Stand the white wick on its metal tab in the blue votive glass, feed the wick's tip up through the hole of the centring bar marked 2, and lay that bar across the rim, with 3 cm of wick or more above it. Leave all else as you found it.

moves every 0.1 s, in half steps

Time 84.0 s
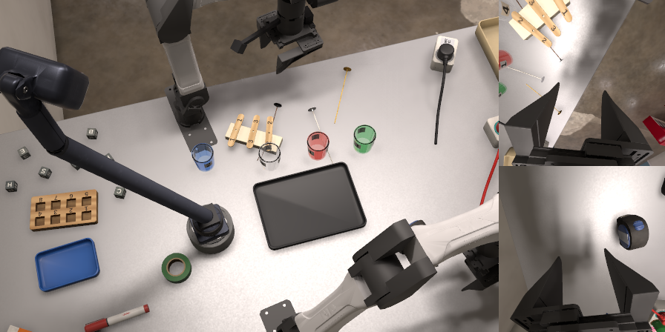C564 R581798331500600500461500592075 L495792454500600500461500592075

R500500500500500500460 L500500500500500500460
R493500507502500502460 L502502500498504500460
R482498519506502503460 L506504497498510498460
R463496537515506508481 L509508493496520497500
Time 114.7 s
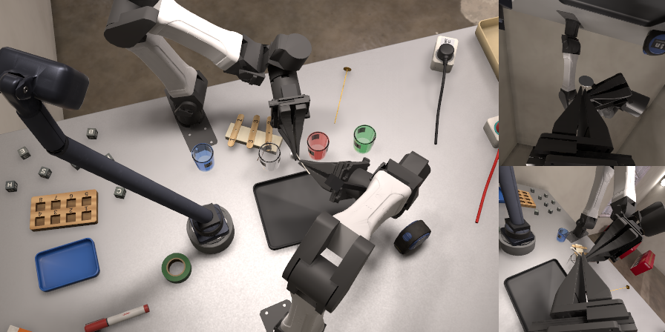C564 R505768378425523562535435568000 L505778384514507401599493513002

hold
R498498502500500500506
hold
hold
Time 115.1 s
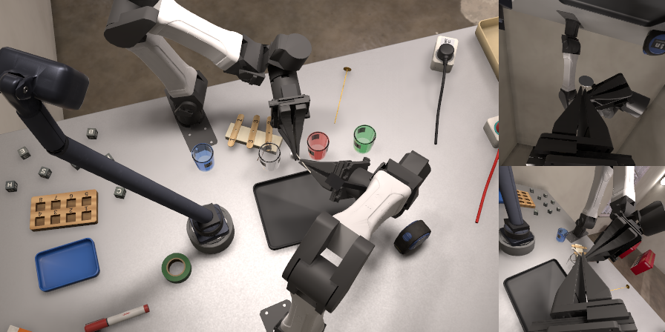C564 R505768379425523562536436568002 L505778384514507401599493513002

R498500498502500500497
hold
R498500498500498500506
hold
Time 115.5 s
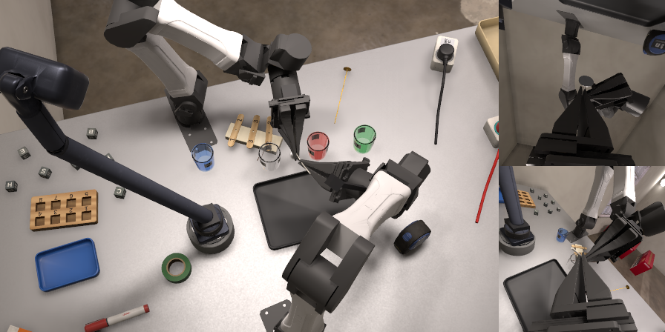C564 R505768379425523562536436568002 L505778384514507401599493513002

hold
R498498502502500500497
hold
R500500500500500498506
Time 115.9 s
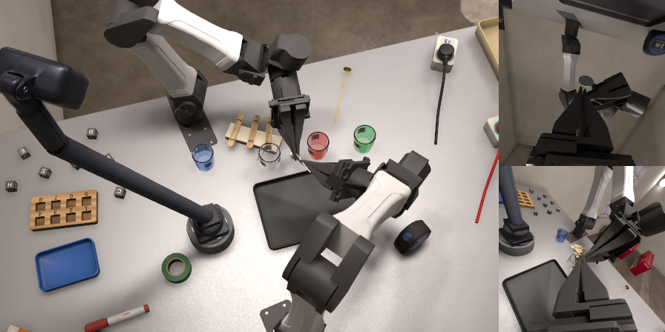C564 R505768379425522562536435567000 L505778384514507401599493513002

hold
hold
R498498500500500500497
hold
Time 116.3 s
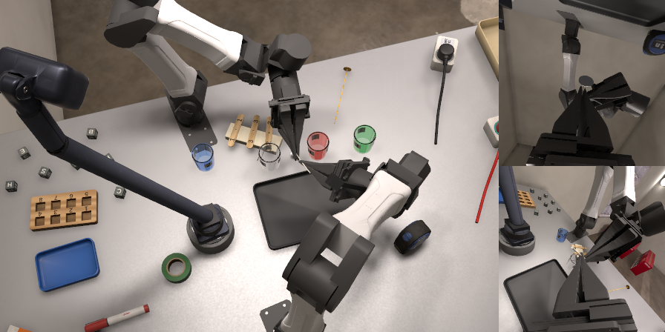C564 R505768379425523562536436568000 L505778384514507401599493513002

R500500500500500500506
hold
L496500499500502500532
R498500500502500500497
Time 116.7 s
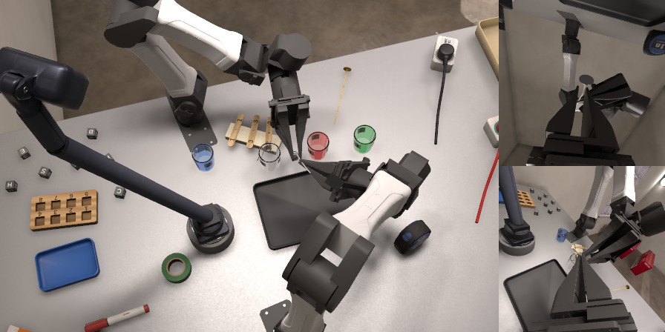C564 R505768379425523562536435568002 L505778384513507401599493513024

hold
R498500500500500500506
R498498498 L497498504
L496498517
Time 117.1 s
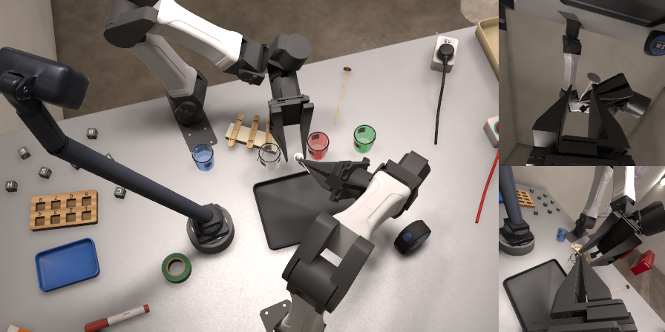C564 R505768379425523562536436567002 L505778385513507401599493513034

R498498498500498500497 L498500531502498500500
L502500544504492499500
R500498500502500500506 L509504553508486497500
L516514556514478496500
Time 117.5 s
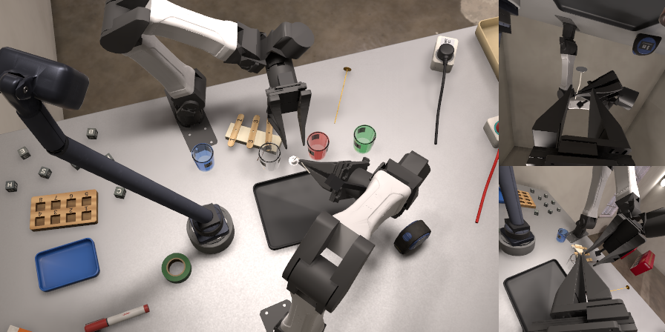C564 R505768379425523562536435567002 L506779393520511403598492519034

R498500500 L522524562522470497500
R498498500500500500497 L523530566526468501500
R490500503496498499500 L521530568531472502500
R481502511492494499506 L516530571533474504500
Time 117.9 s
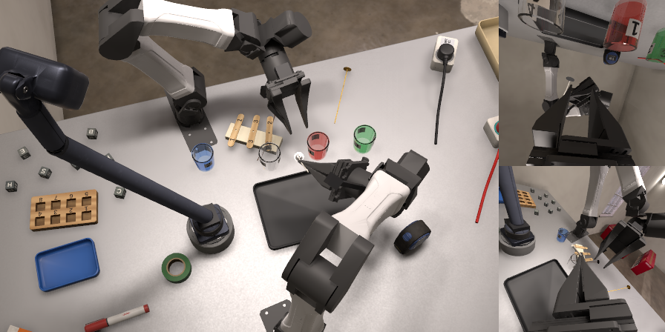C564 R504768379424524561535437569000 L509785406538529412593488536034

R463506523483490496500 L510528573533478504500
R442510536475486495497 L504530574533482506500
R425514544469484492500 L498528575536486509500
R417516545466484490506 L492528576536490513500
